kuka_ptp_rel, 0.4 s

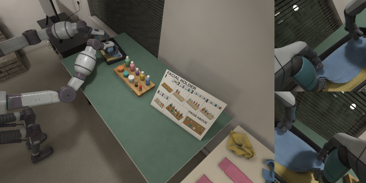R joints 97 10 -34 67 17 -70 25, 1059 -62 61, 23 0 -97, 97 5 23, 32, tips 21 31 153, 30 84 154, 5 84 155. L joints 114 26 -70 60 59 -49 19, 1082 125 60, 22 -6 -97, -93 28 -23, 33, tips 22 -31 153, 30 -85 154, 6 -85 154. Torso joints 279. Base. Camera 518 -1161 1054, 36 48 -80, 79 -61 -1

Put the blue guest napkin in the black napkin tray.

R: PTP_REL {A1 -0.17, A2 0.18, A3 0.08, A4 0.99, A5 -0.02, A6 -0.74, A7 0.16}
L: PTP_REL {A1 0.08, A2 0.55, A3 0.11, A4 1.09, A5 -0.18, A6 -0.53, A7 0.51}
L: GRIP(32.8)
